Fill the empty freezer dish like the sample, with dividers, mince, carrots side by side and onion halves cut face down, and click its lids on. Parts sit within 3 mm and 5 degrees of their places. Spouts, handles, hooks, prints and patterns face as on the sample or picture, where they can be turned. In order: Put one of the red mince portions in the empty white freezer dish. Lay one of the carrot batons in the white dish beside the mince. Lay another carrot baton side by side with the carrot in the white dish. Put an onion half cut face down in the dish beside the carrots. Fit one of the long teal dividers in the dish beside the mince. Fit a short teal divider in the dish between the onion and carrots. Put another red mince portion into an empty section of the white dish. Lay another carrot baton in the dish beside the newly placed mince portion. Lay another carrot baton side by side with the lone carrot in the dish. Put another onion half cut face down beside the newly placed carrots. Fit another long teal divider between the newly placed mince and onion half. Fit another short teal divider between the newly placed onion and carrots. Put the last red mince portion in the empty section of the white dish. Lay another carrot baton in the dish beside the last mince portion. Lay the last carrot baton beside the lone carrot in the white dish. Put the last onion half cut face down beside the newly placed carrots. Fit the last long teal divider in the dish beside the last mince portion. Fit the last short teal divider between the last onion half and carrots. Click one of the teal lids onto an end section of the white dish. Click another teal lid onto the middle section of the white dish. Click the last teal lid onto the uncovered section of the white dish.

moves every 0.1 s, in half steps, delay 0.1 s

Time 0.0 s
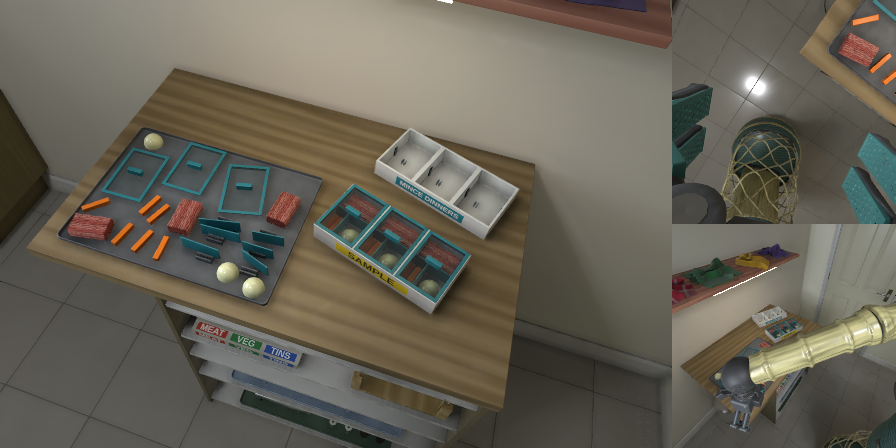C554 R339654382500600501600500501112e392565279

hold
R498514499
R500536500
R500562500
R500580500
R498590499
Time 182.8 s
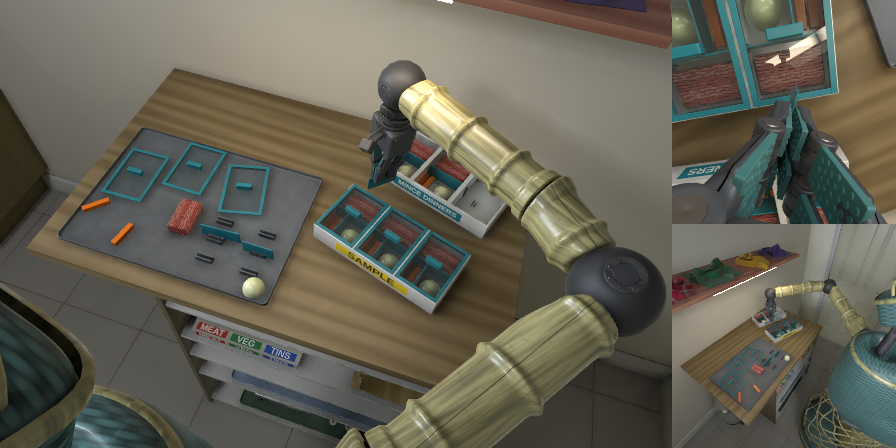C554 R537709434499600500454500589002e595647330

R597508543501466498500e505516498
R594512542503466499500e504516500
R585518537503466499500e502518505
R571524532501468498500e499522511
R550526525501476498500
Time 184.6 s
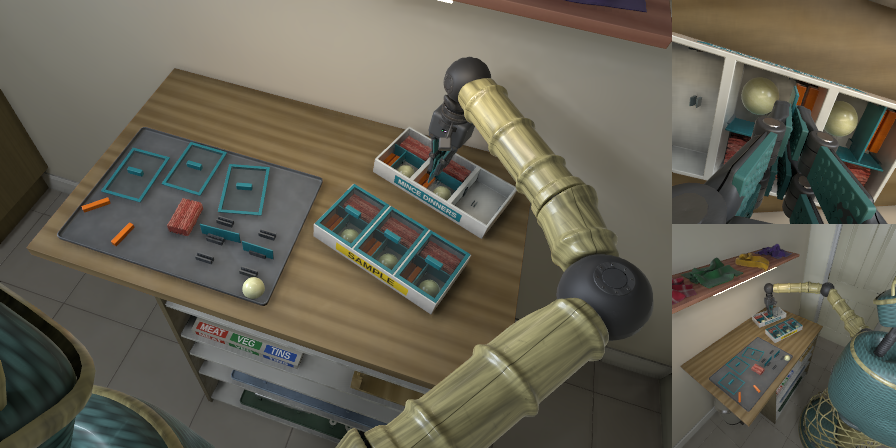C554 R569716448500600500422500562002e596654332

R497518496
R497510496
R497512496
R496518498
R498522499
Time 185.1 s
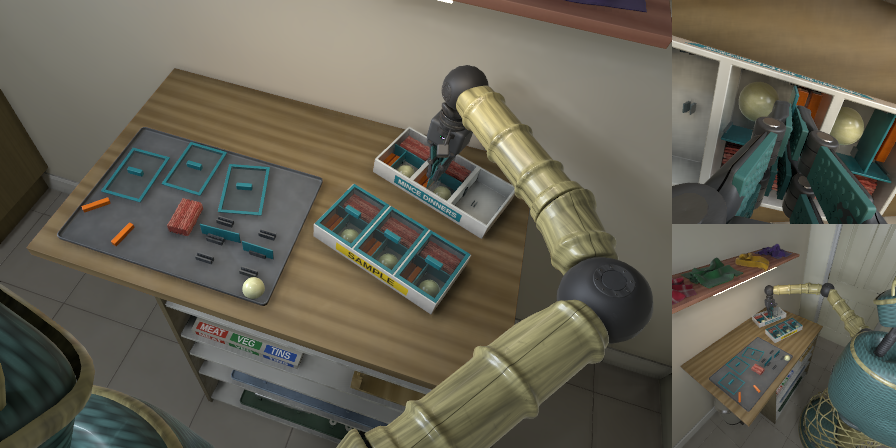C554 R569721447500600500422500562002e596655331

R500522500
R500512500
hold
R497498501
hold
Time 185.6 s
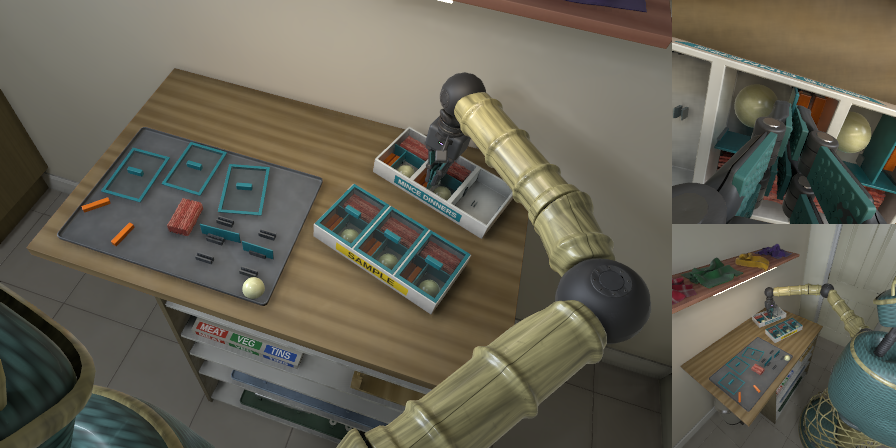C554 R569725448500600500422500562002e597657332

R498500499
R498508499
R498518499e503514499
R498524499
R500524500
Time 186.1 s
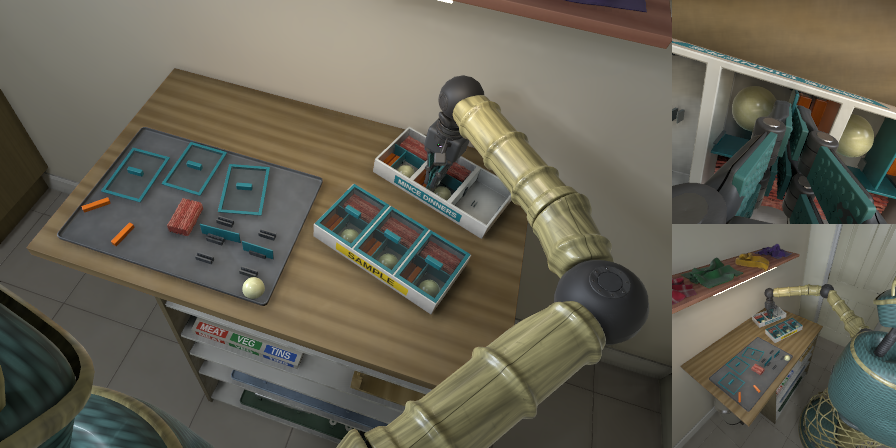C554 R568727447500600500421500562002e597658332

R498518499
R498510499
R498510499500500500500
hold
hold
R500504500
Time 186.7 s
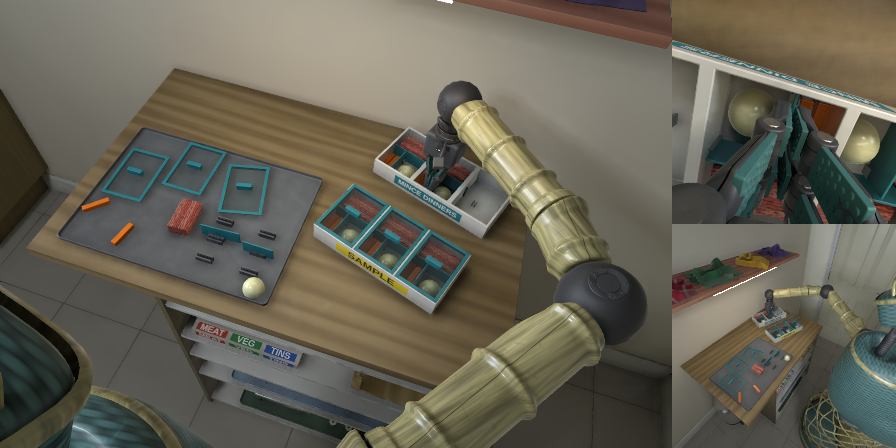C554 R568730447500600500421500562002e597659332

R500500500
hold
R500498500500500500510
hold
hold
hold
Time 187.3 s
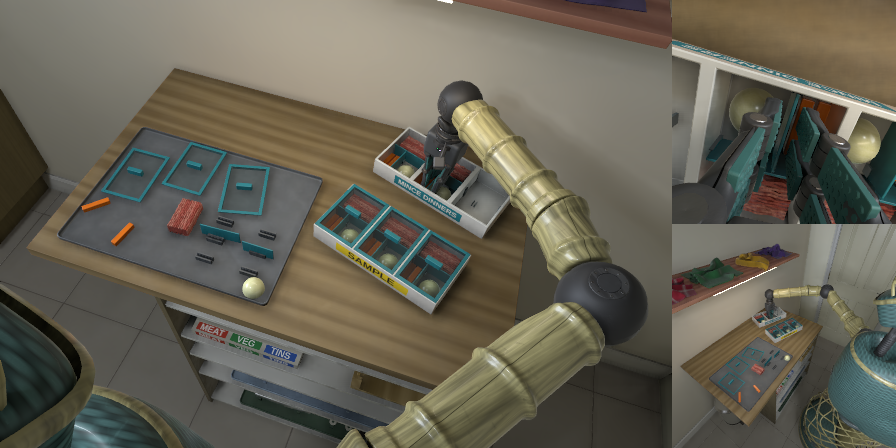C554 R569729447500600500421500562016e597659332

hold
R497498501500500500492
hold
hold
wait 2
R498480499
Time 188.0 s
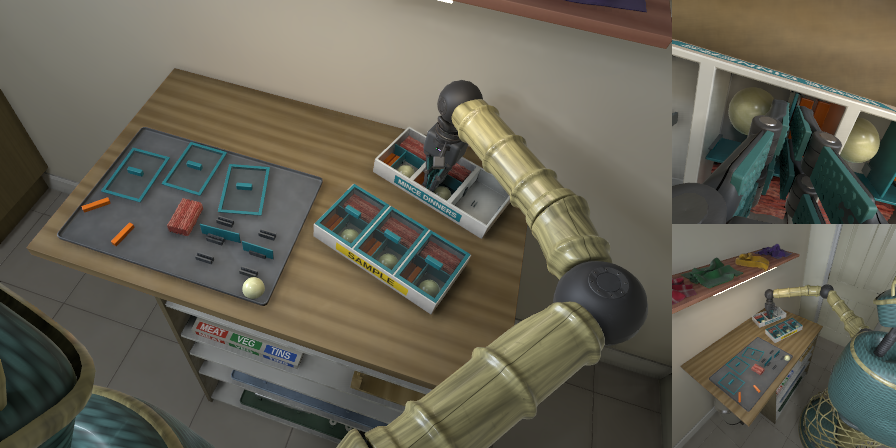C554 R568729448500600500421500562006e597659332

R495460497
R473446495500498500500e497484501
R447448489500496500540e496486503
R419462486500494500540
R403476482500492500540
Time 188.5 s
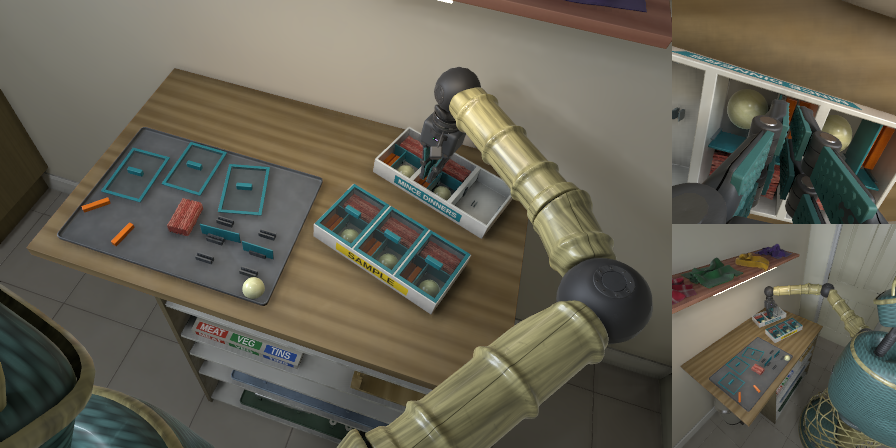C554 R563720446500600500421500561006e596655331

R395486480498492499540e484484516
R393490479498492499518e482488520
R395496480499492502500e479490525
R395498480499492502500e479492525
R395498480499490502500e475490530
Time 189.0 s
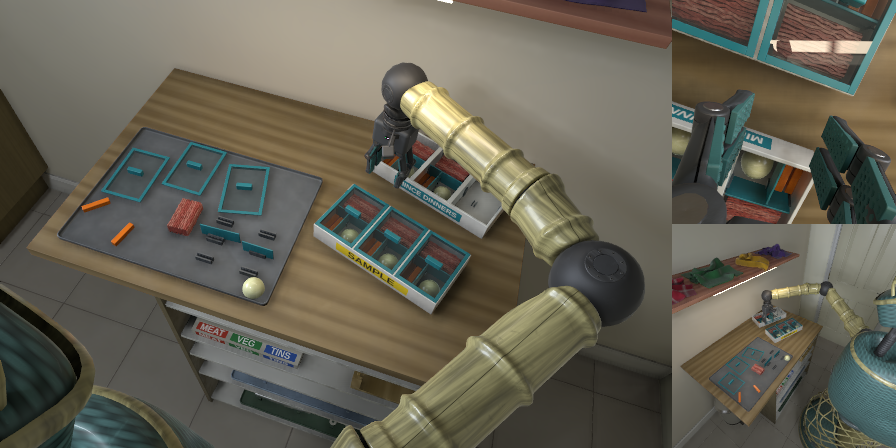C554 R536716441500600500416500555060e592651336

R391500479500490500500e471488532
R392498480500492500500e470492534
R395498480499492502500e467492537
R395500480499490502500e463492539
R395502480500490500500e460492540
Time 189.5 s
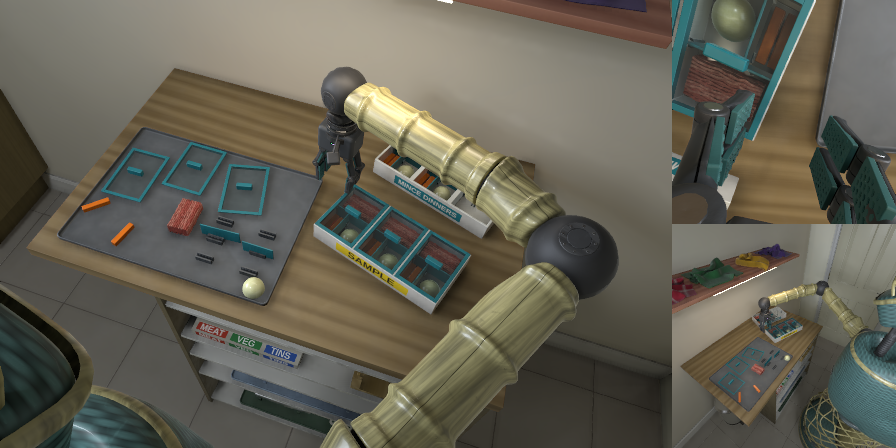C554 R507716436500600500412500548060e584648344

R395500480500492500500e458490539
R395498480499492502500e452490542
R395498480499492502500e449490543
R392500480499492502500e444490545
R392500480500490500500e442492544
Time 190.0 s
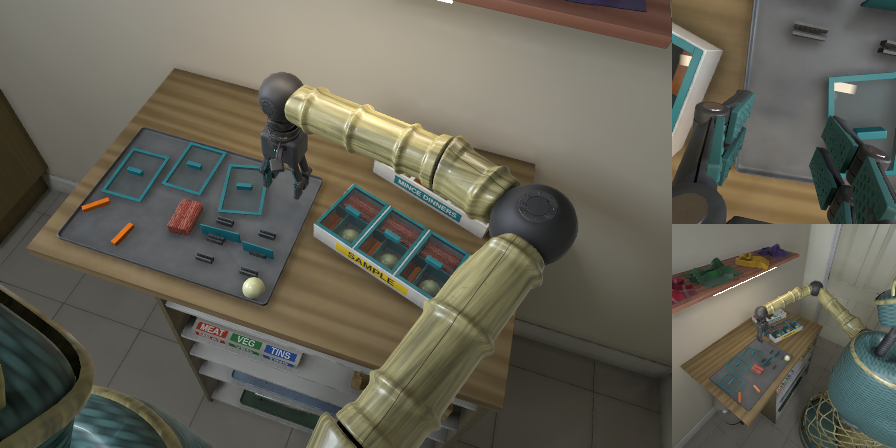C554 R479716430500600500409500540060e572645356

R395500480500490500500e440494543
R396502478500492500500e436494543
R395504480499492502500e434494542
R395508480499490502500e430498542
R397512481502490501500e428502541
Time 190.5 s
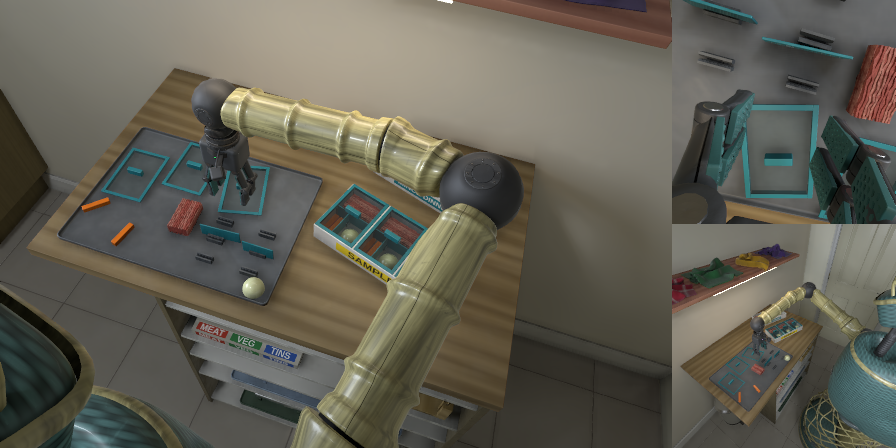C554 R451716425501600500405501533060e554643367

R408520482502492501500e433508536
R422522485499492502500e443510530
R442526489499494502500e455512524
R463524493500496500500e471512516
R482516495
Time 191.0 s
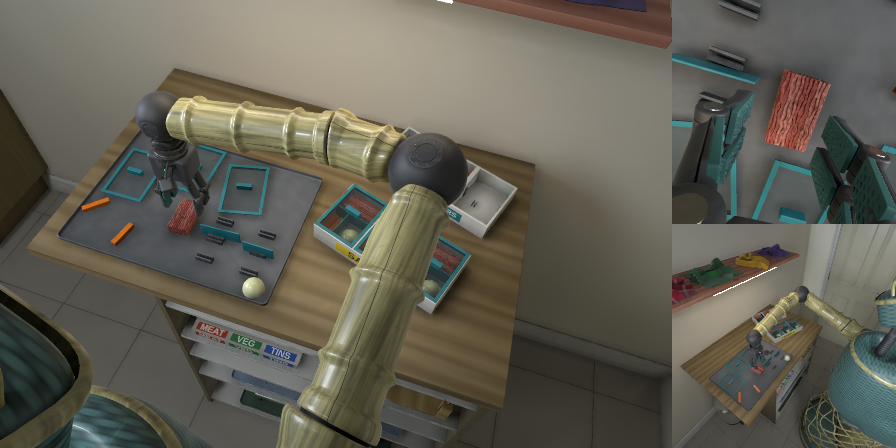C554 R428722420500600500403500525060e537644376

R492504498
hold
hold
R503500499
hold
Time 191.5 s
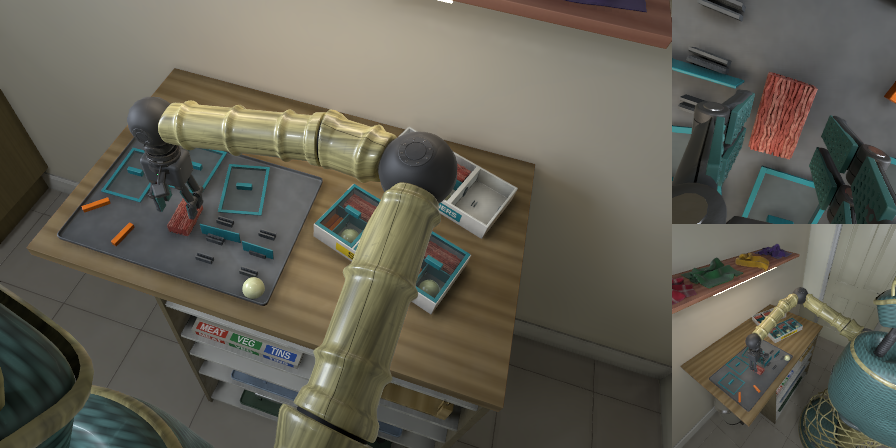C554 R425724420500600500403501524060e535646378

R502508501502500501494
R502520501
R504530500500502500500
R502532501
R500526500e500518504
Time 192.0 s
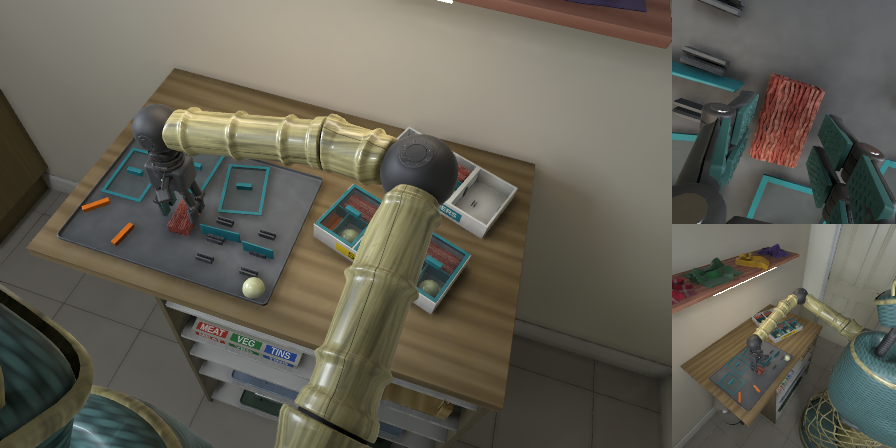C554 R426728420500600500403500525054e536647378

R498518499
R498512499500508500500
R495506502500522500500
R495502502500526500500
R496504500
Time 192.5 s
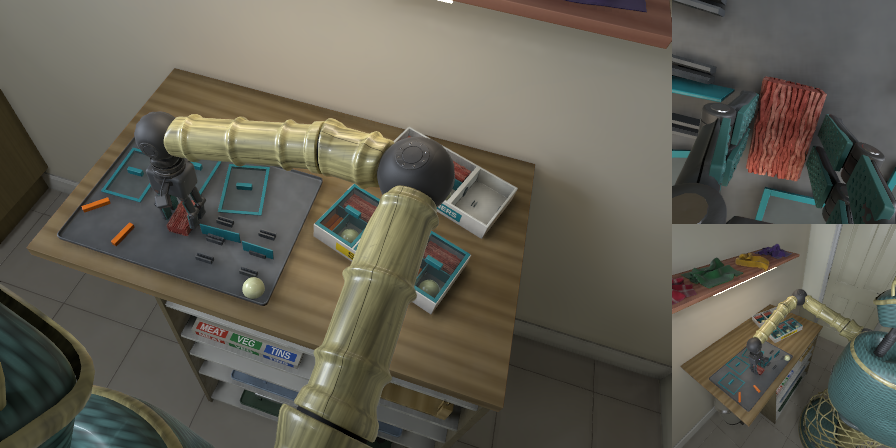C554 R426732420500600500406500535054e535649379

R498508499e501512503
R500514500
R500514500
R500512500
hold
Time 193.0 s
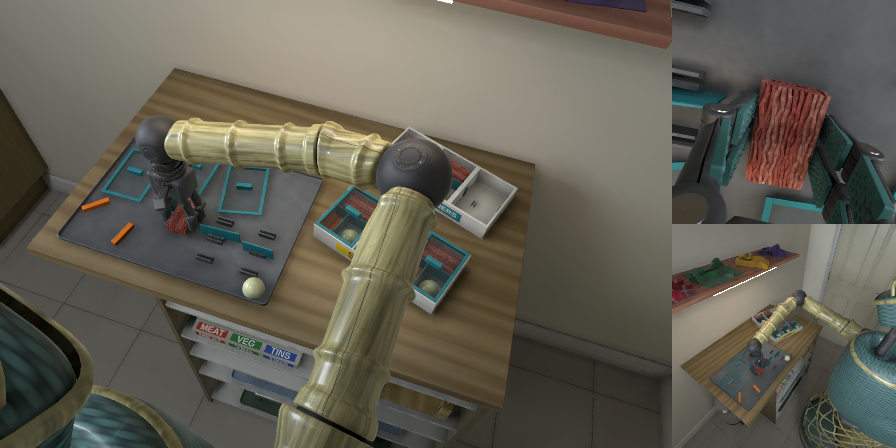C554 R425735420500600500408500538054e535650379

R500502500
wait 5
R501500498
hold
hold
hold
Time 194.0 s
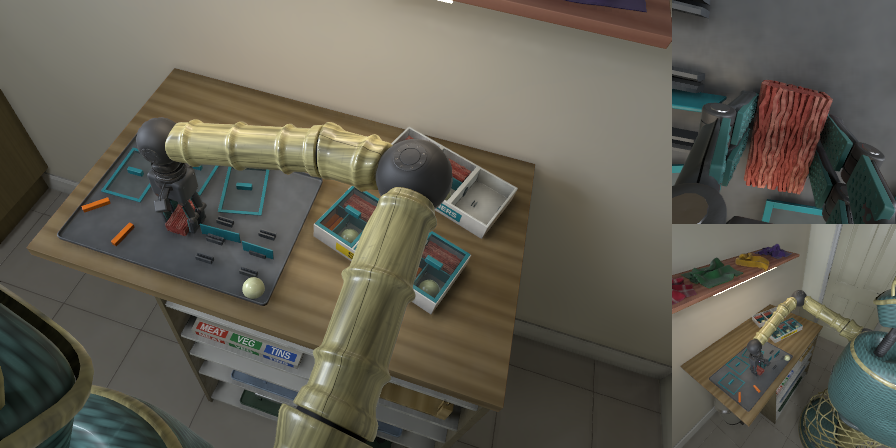C554 R426736420500600500408500538054e535651379

R500500500500500500491
hold
hold
hold
R500502500
hold
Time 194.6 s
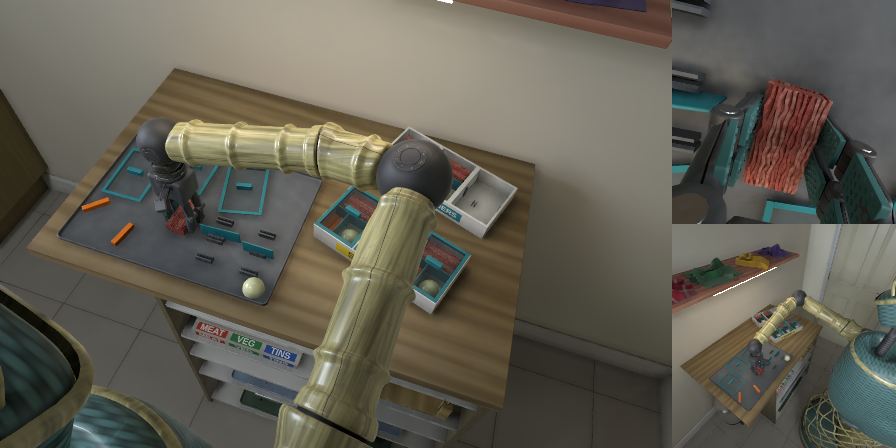C554 R426736420500600500407500538046e535651379

hold
hold
R500482500
R502458501500504500500
R511436506500516500500e511468488
R528430511500528500500e524466481
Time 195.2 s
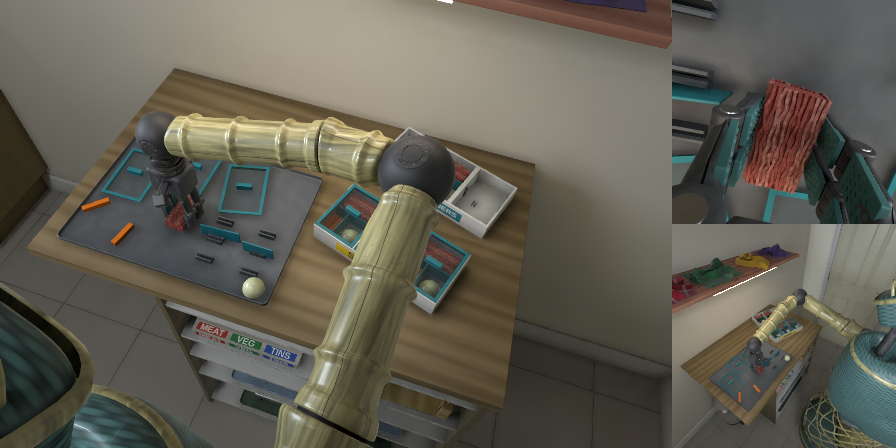C554 R426730420500600500409500540046e535648378

R557450522498536499500e541472474
R580474532498538499500e555484470
R594492537500538500500e559498471
R594498537501536498500e559504471
R594500537501536498500
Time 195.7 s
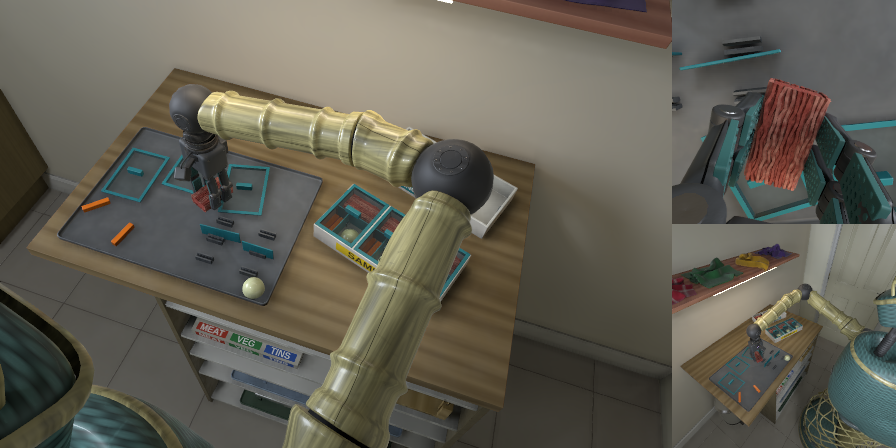C554 R445721428500600500427500568046e547643372

R595500535500538500500
R595498535500538500500e548500469
R595498535501536498500e545506472
R592502536499536497500e538506475
R588506534498536499500e536506476
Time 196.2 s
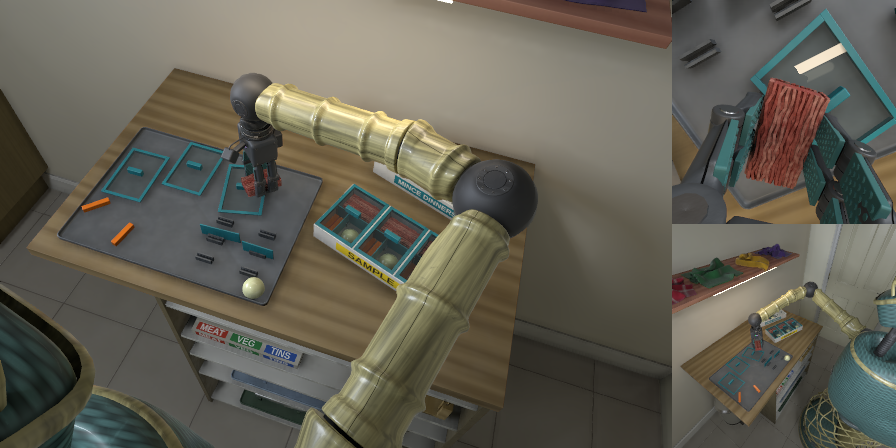C554 R470722438500600500454500589046e561644364

R570524526500536500500e527512483
R549544519501534498500e518518492
R522550510501522498500e506518501
R505540503e503516504
R499522497
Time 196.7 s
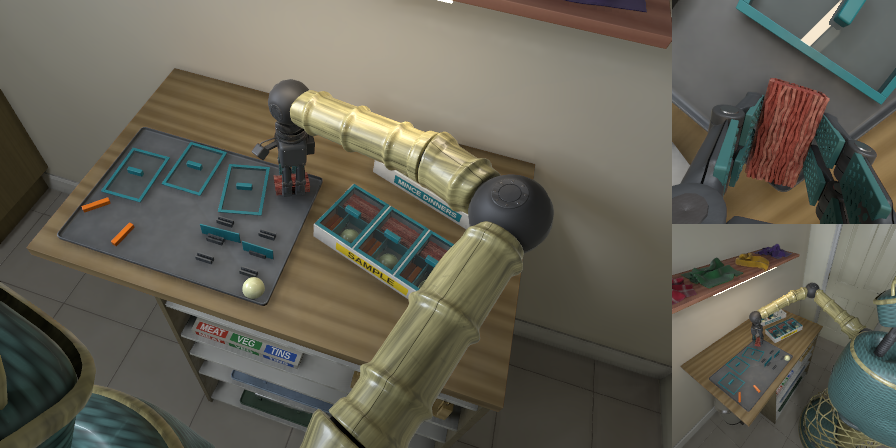C554 R484731443500600500480500598046e567648360

R499510497500498500509
hold
R499502502
R500508500
R498514499
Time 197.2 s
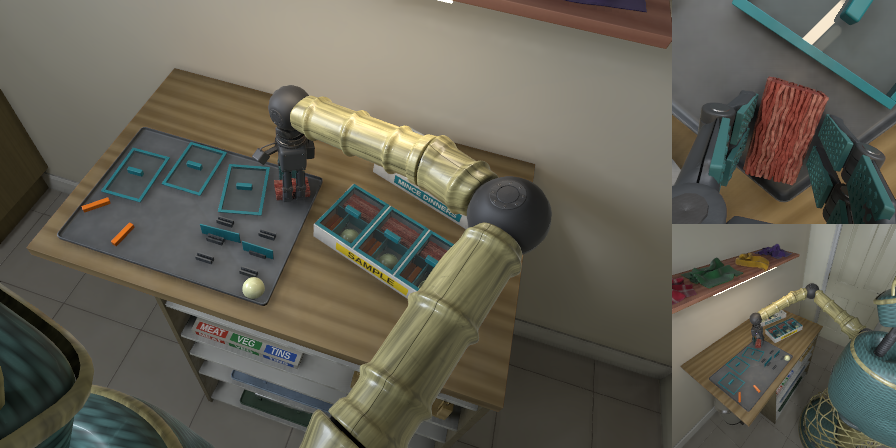C554 R484733443500600500479500598055e567649361

R498514499
R500508500
R500502500
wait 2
R498500499500500500490
hold
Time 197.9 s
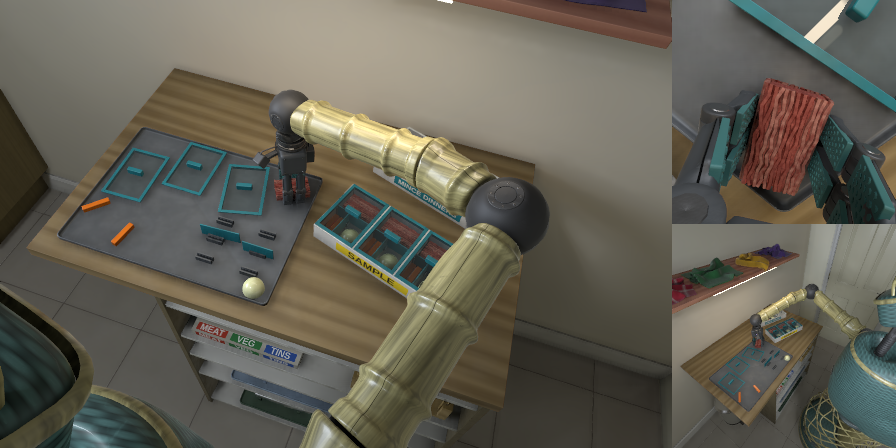C554 R484736443500600500479500598055e567650361

hold
hold
hold
R500500500
hold
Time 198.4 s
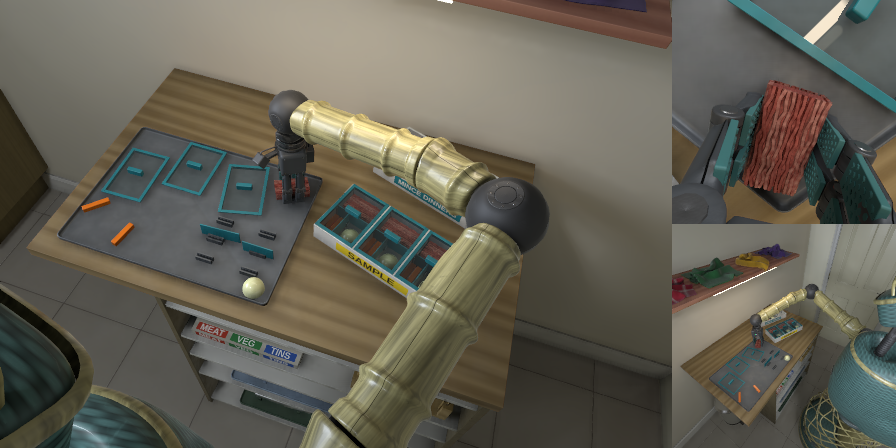C554 R484736443500600500479500598046e567650361

hold
R500480500
R503460504500504500500e500486496
R522450519501518498500e505484491
R546458536500530500500e507488490
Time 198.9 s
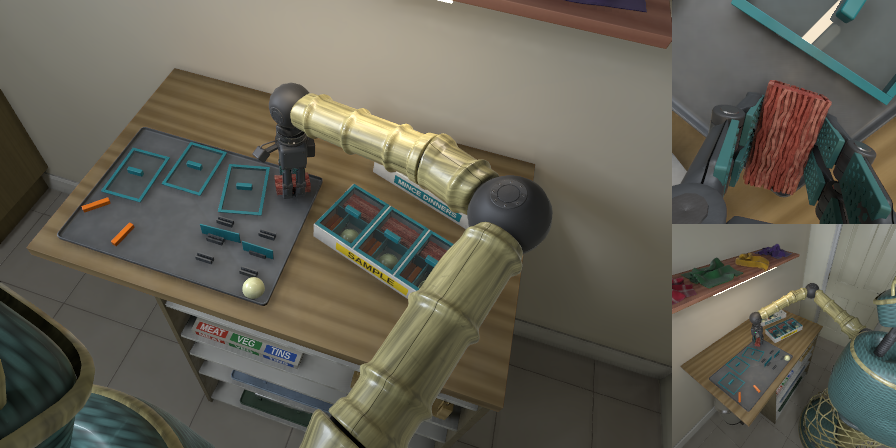C554 R485731444500600500482500598045e567648360

R566472554500538500500e506494494
R576490562500540500500e503504499
R579498563500538500500e501510503
R581500564501538498500e497510505
R579500563501538498500e493512510
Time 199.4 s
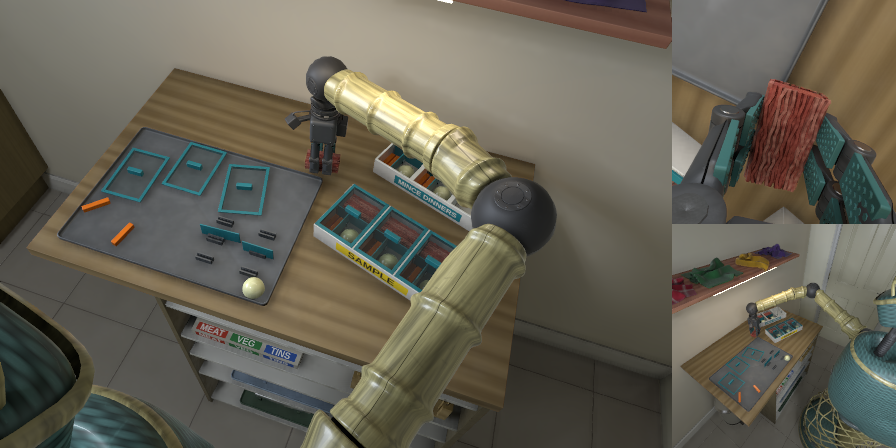C554 R504726459499600500517501599046e568648359

R579500563501538498500
R578498565501538498500
R577500564501540498500
R568512555501540498500e481522519
R555526546503536499500e486530517
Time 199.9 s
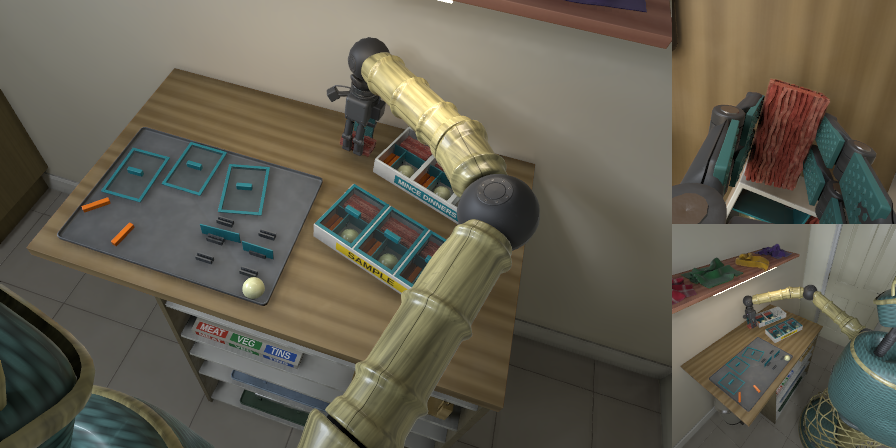C554 R526727476500600499551501586045e564651363

R531536526503522499500
R509536509501508498500
R496524500
R496510500501500498509
hold
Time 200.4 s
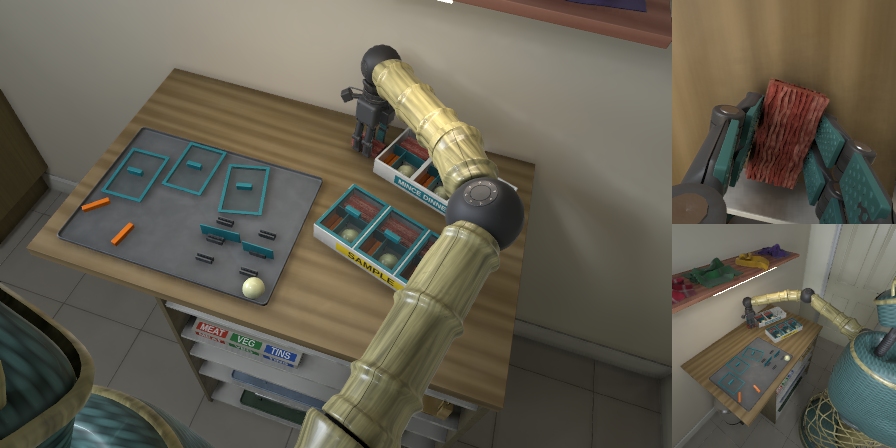C554 R531735481500600500562500578045e562657366

R501504498
R498508499
R498510499
R498508499
R500506500
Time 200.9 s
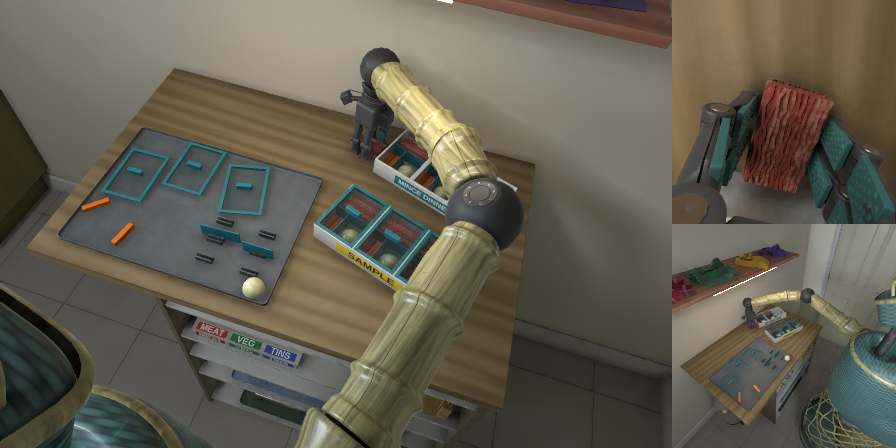C554 R531736481500600500562500578055e562657367

hold
hold
hold
R498498499500500500491
R498500499
hold
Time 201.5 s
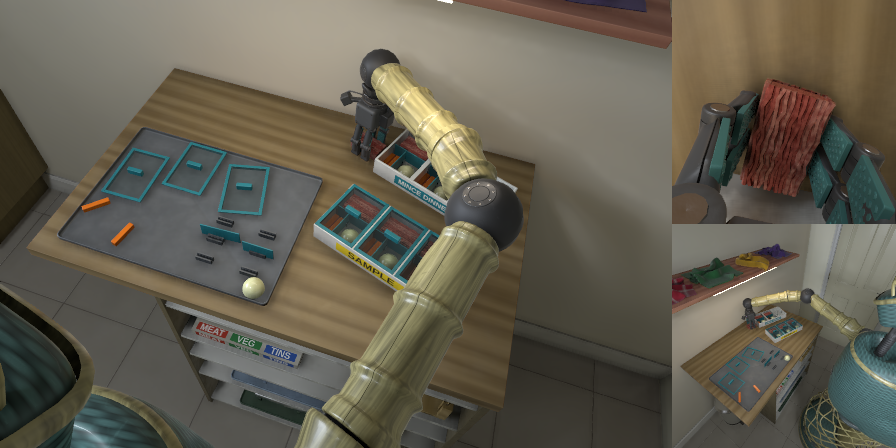C554 R531737481500600500562500578054e562658367

hold
hold
hold
hold
hold
R501470498
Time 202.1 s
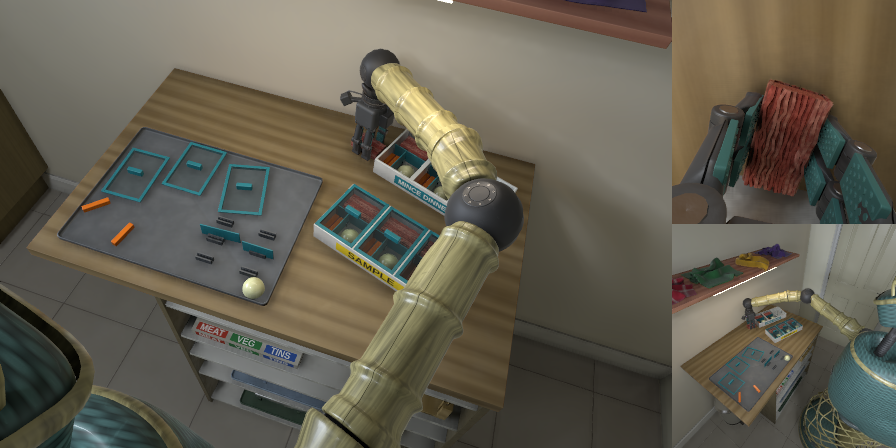C554 R531737481500600500562500578046e562658367

R504438497e506474489
R514414491503500499500e515462481
R528416481e525460470
R559438466504500497500e550470454
R583468452504498497500
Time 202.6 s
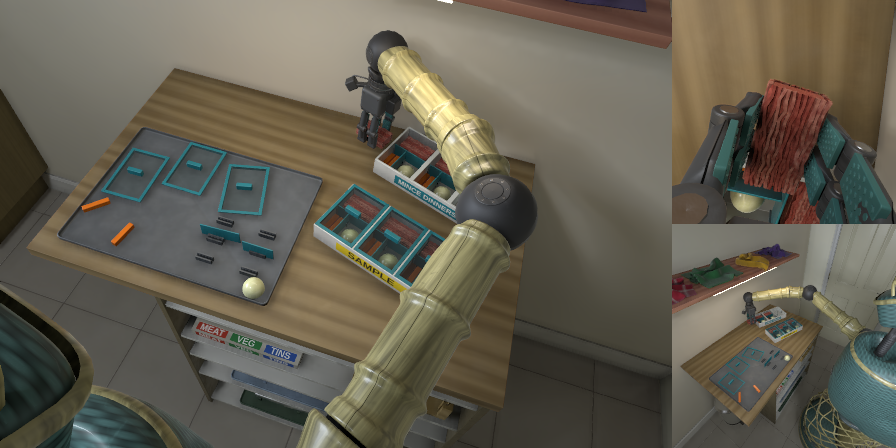C554 R535722478501600501562499578046e565651363

R598488441504498497500
R599494440504500497500e572494430
R596496440502502496500e566502433
R598494441502500496500e562502431
R600494441e559504429
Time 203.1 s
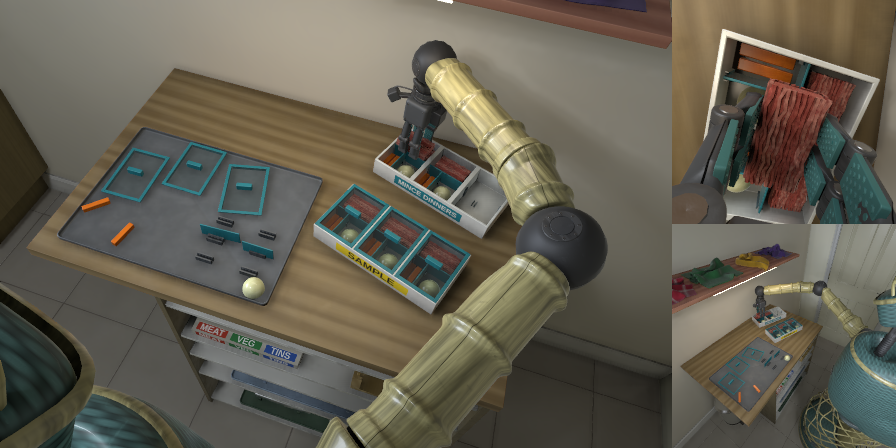C554 R559718464504600505562494578046e584648345

R600494441
R596498440
R594496444
R582498449e537512445
R571500457e530516453
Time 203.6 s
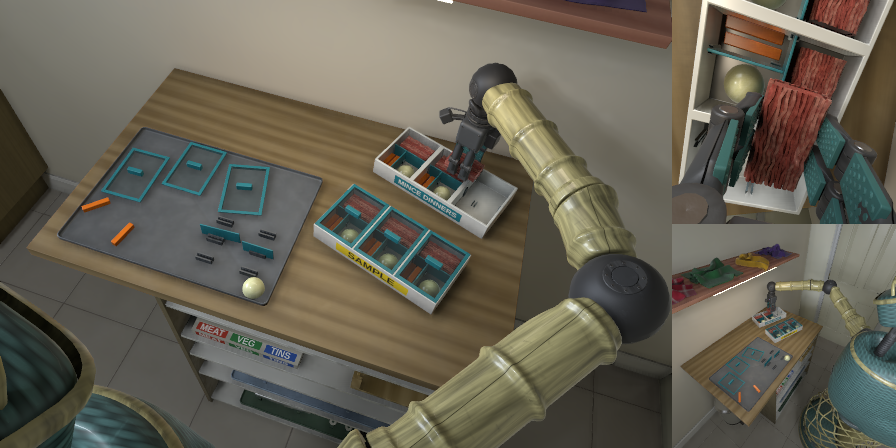C554 R586718448504600506562493578046e598648327

R554506468
R536510479
R519524490
R507542499
R501548503
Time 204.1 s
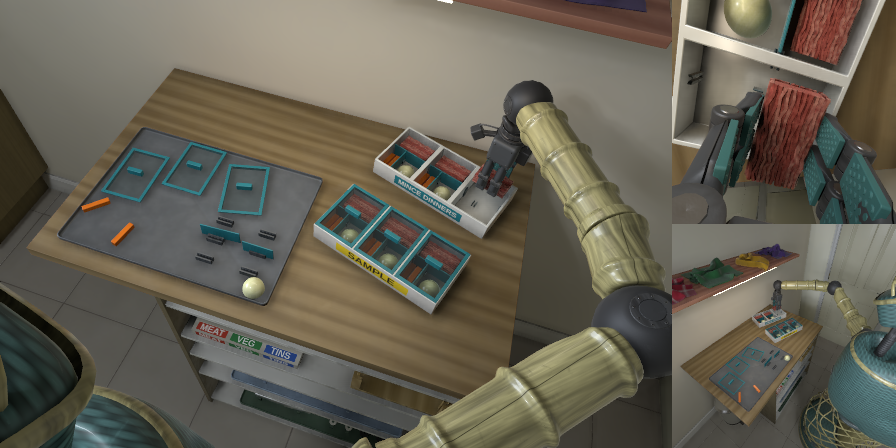C554 R600721441504600505562493578046e603652318

R498544504
R497528501e503518504
R497514501e503514499
R500506500
R497500501
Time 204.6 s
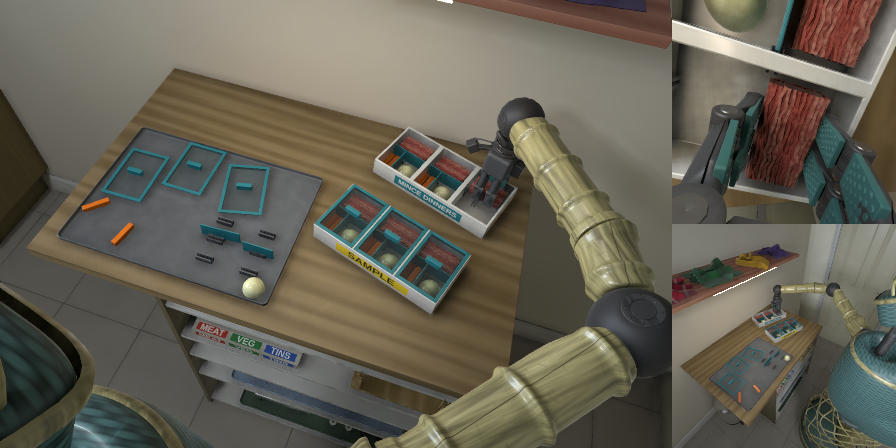C554 R600731441504600505562493579046e603656320

hold
hold
hold
R501498498
R499500497
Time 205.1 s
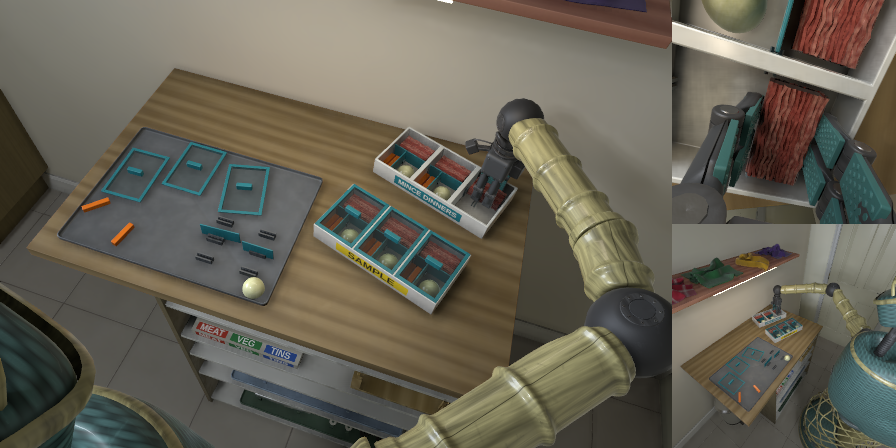C554 R600731441504600505562493579046e603656320

R497504496
R496504498
R498502499
R498502499500500500508
hold
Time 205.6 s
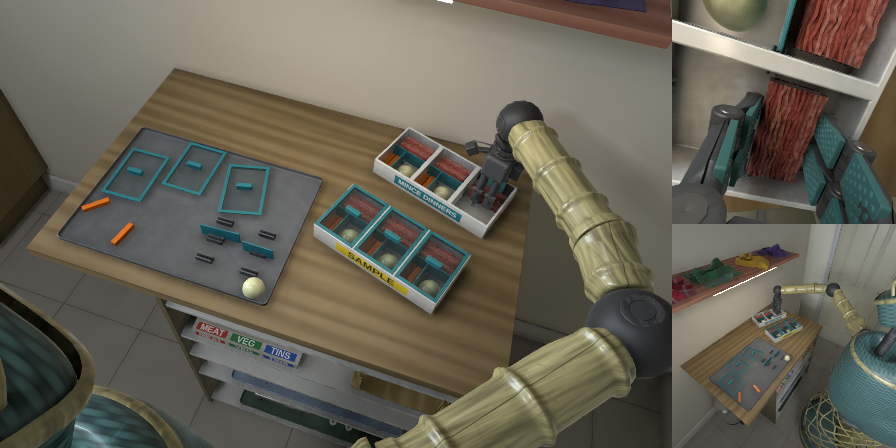C554 R600732441504600505562493579046e603656320

hold
hold
R498494499507500495500
R496486498519500485500
R497482496528500479500
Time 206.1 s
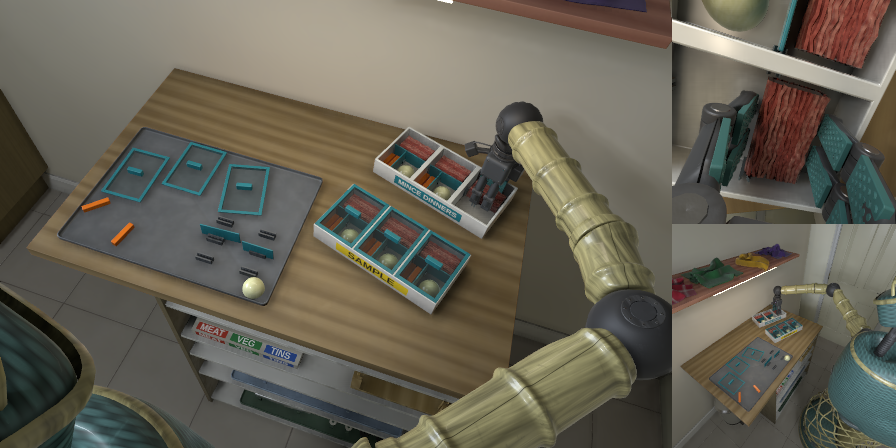C554 R600733441506600507561491578054e604656319

R497482496528500479500
R498488499528500479500
R499492502525500479500
R503496504518500484500e511508476
R503496506508500493500
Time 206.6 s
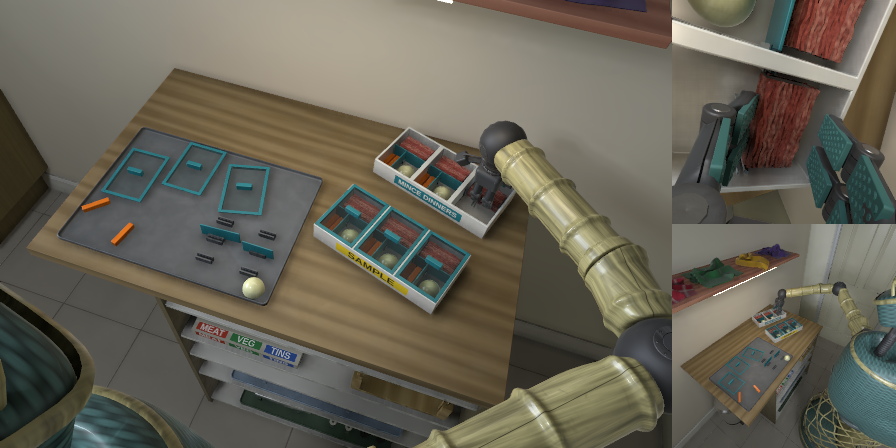C554 R600729441525592531557461572054e609654307

R504498509
R503500506
R501500503
hold
hold
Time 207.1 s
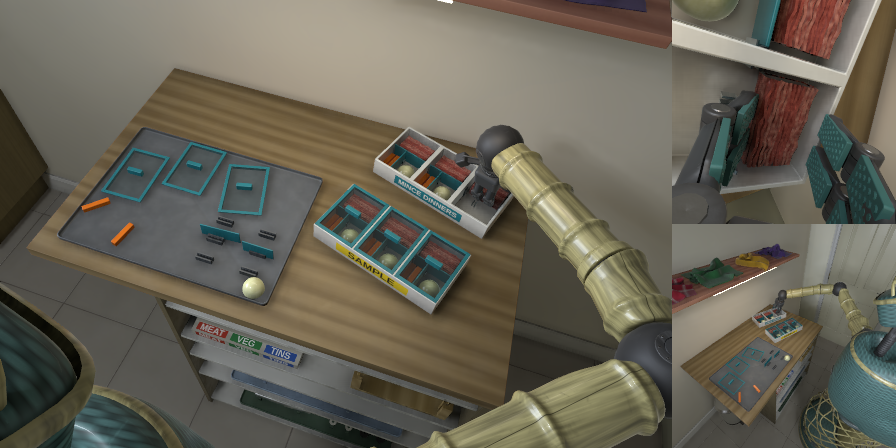C554 R601729442527590534556456571054e609655307

hold
hold
R497498501
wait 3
R496478498
R491456495
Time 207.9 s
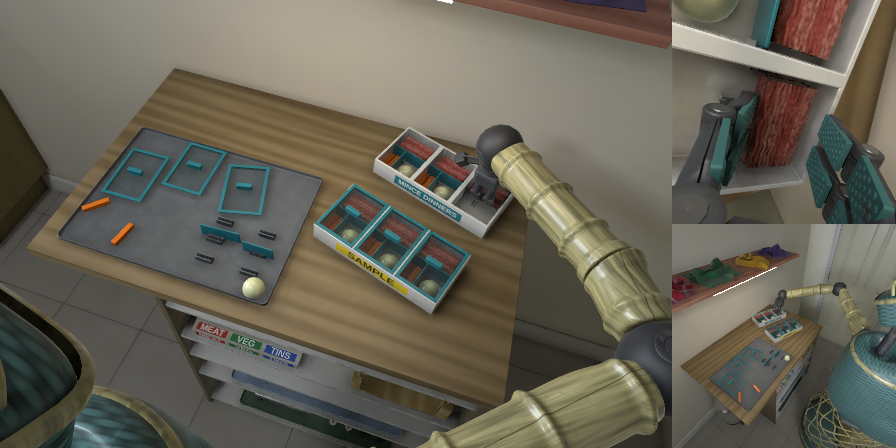C554 R601729442527590534556456571054e609655307

R474444493
R451444489
R423460488499504502500e493484508
R402478483497508501479e490486519
R391492482496514503500e483482532
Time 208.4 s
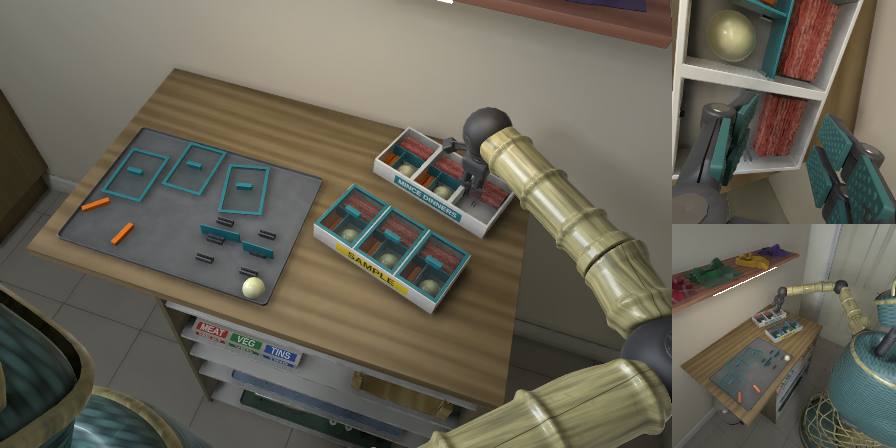C554 R588716440527590534557457570054e608650306

R390494481495520504500e476474540
R388496480494522506500e473476547
R388498480493522505500e469474549
R389500483493522505500e467476553
R389500483494522506500e464478553
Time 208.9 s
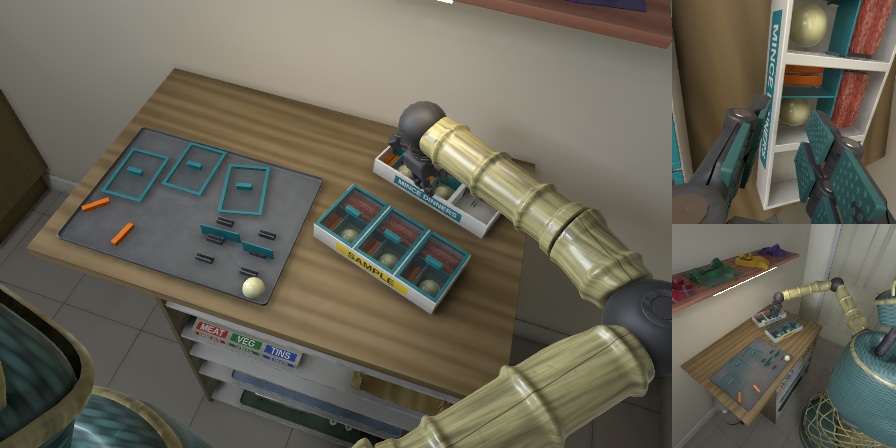C554 R559715434529592525570461560033e602644316

R389500483494522506500e464482553
R388500480494522506500
R390500481495522509500
R390500481496522507500e455482553
R390498481496522507500e454488555
